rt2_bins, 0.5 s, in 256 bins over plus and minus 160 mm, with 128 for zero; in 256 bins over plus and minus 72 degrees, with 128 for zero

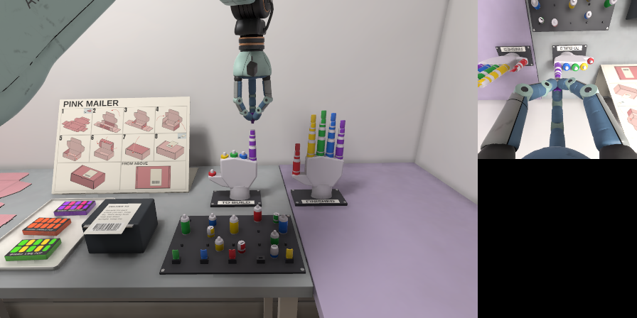R 608 58 248, 0 0 -100, 3 100 0, 2, tips 0 -9 146, 8 4 147, -8 4 147. Base. Camera -16 -276 400, 80 48 -36, 51 -86 -3

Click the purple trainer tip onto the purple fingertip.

0 129 129 128 128 128 128 255 128 128 128 128 128 128 128 128 128 128 128 128
